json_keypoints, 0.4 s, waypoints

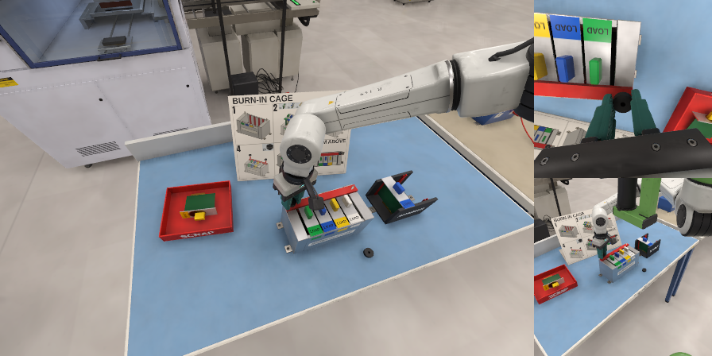R 766 25 150, 0 0 -100, -26 96 0, 26. Base. Camera 512 173 649, 56 -17 -81, -29 -96 0
{"arm": {"points": [766.0, 25.2, 270.4, 772.1, 3.4, 150.4, 760.1, 47.5, 150.5]}, "base": [0.0, 0.0, 0.000]}

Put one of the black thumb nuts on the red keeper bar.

{"arm": {"points": [766.2, 25.3, 262.4, 771.0, 8.2, 142.4, 761.6, 42.7, 142.4]}, "base": [0.1, 0.1, 0.000]}
